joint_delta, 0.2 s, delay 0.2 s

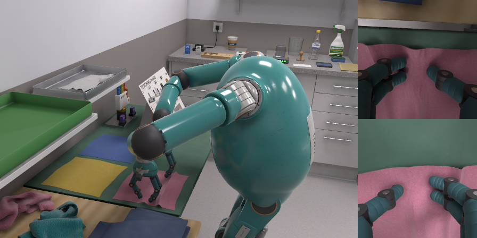R joints 87 18 -88 97 -107 77 97, 331 68 18, 0 -1 -100, -100 -3 0, 35, tips 0 -28 146, 12 23 146, -12 25 147. L joints 60 73 -75 127 -113 71 72, 322 254 17, -2 -1 -100, 100 4 -2, 27, tips 0 21 145, 12 -23 146, -12 -22 146. Torso joints 469. Base. Camera -131 1350 776, 27 -89 -36, -95 -31 3

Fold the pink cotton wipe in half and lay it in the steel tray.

R497498497496497497498499t500502499i500502501m500499500 L498498498496498498498501t500498499i500502500m500502499 B500500500
